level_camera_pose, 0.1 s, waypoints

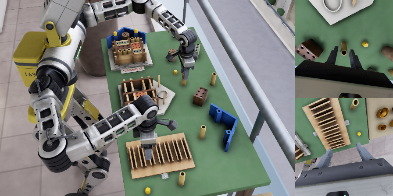R -16 941 625, 0 100 0, 11 0 -99, 76. L 160 1041 1096, 1 100 0, -20 0 98, 36. Base. Camera 1112, -1 74 67, 100 2 0
R496735406500600500511500401076 L540760524501600500480500598036 B500500500

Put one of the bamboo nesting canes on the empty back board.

R496735406500600500511501401076 L540760524500600500480500598000
